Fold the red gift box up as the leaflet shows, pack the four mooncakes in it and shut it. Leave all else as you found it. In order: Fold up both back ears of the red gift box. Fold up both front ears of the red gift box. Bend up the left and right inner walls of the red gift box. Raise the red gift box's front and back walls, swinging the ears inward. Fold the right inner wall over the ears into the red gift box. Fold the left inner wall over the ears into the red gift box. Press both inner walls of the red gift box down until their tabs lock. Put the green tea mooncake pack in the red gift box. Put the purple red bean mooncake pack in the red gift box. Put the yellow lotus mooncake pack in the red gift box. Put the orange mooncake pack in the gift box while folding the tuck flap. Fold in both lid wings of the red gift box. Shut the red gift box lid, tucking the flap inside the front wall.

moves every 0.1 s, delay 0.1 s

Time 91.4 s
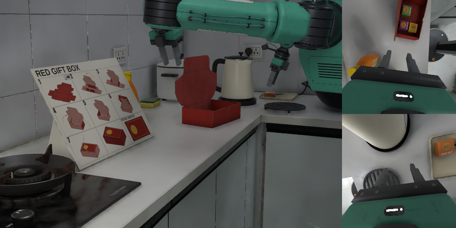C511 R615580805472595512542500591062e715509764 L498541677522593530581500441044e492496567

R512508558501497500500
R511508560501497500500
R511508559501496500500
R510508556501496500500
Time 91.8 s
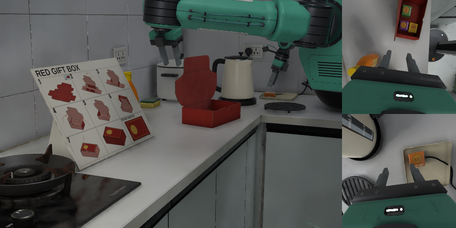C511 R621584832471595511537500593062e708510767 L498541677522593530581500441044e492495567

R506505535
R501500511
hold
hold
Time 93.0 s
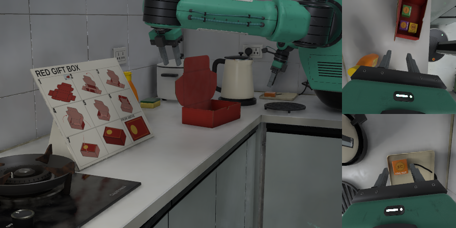C511 R623586844471595511534500594062e699513770 L498541677522593530581500441044e492495567

R501525500 L513487532500501501460
R501527501e488508503 L516486539500500500468
R501521500500501500500 L516487538
R500509498 L517487536e503491540
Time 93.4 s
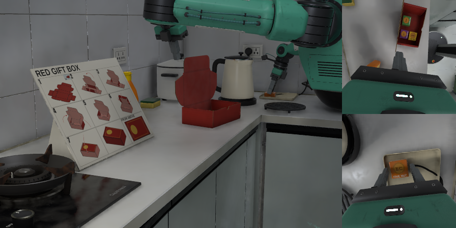C511 R623596845471595511534500594062e697516771 L504537691522593530581500441000e492493579

L517489533e505490539
L519496530
L519503526
L511503515
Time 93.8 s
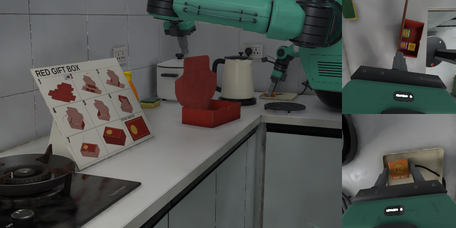C511 R623598845471595511535500594062e696516771 L512534706522593530581500441000e493489595

L503500504
hold
hold
L501499498500501500500
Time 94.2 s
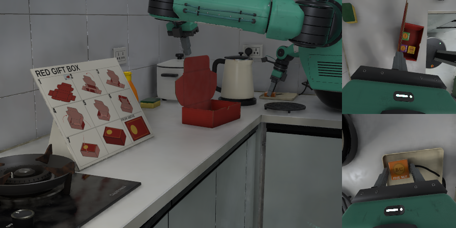C511 R623598845471595511535500594062e696516771 L514535709522593530581500441000e494490599

hold
R501499499
hold
hold
hold
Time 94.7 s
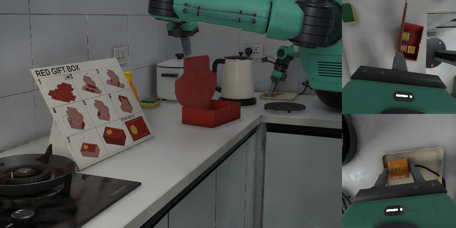C511 R623598845471595511535500594062e696516771 L514535709522593530580500440000e494490599

R500498499500500500496
L500499499
R500498499500500500496
R501498498500500500496
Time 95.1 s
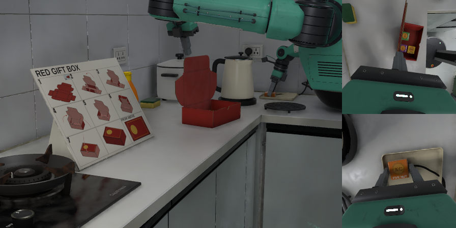C511 R623598845471595511535500594057e696516771 L514535709522593530580500440000e494490599

hold
R500499499500500500496
hold
R500499499500500500496
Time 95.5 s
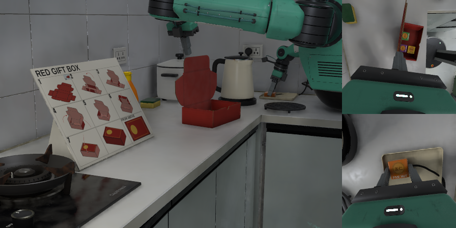C511 R623598845471595511535500594052e696517771 L514535709522593530580500440000e494490599

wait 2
R500489497 L500502498
R500471495 L500507498
R497464484 L503509496
R494471465500502500500 L508507492
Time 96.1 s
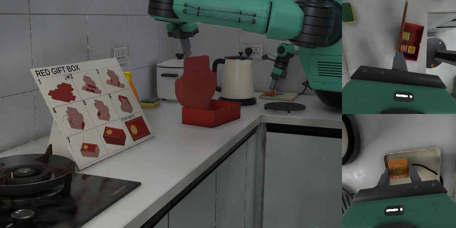C511 R623592844471595510535500594051e698515770 L514536709522593530580500440000e494491599

R491481450500503500500 L512509489
R489487442500503500500 L514512488e499501495
R487489439500503500500 L515516487
R486490438499503500500e515494494 L516520486
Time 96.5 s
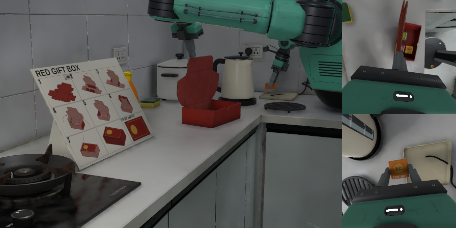C511 R620583824472595513539499592051e710510767 L519537705522592531580501440000e493490596

R483491438499503500500e508493497 L515524486
R479492441499503500500e499498500 L513529488
R473494443499503500500e491501504 L511529489
R469495444499503500500 L510525490
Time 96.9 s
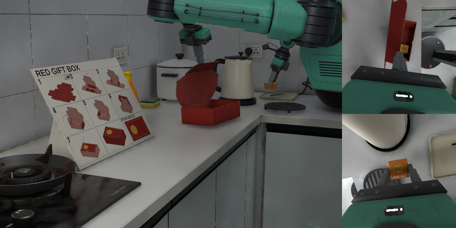C511 R613579798472595514543499590051e715508765 L526543700523593530580500440000e493492592

R466496446500503500500 L506524493
R462497448500503500500 L501524497
R459498450499503500500e453504514 L496522500
R458499450499504500500e448503513 L492520503
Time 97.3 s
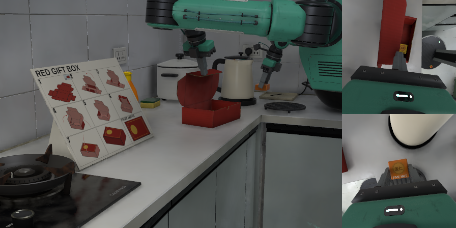C511 R597578775473595515548499588051e703510769 L528554698523593530580500440000e492497592

R459498450500504500500e446503511 L492515503
R459498449500503501500e442505507 L494508501
R460498450500503500500e441505504 L498494498
R461499448500503500500e435505499 L504477494
